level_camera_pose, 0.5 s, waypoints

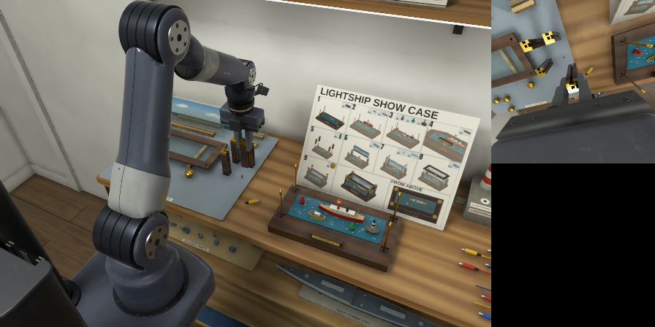R -49 715 898, -1 100 0, 89 1 -45, 20. Base. Camera 877, -4 66 75, 100 6 0
R488679475499600500589501455020 B500500500

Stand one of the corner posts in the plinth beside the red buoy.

R511664437501600500589499455000
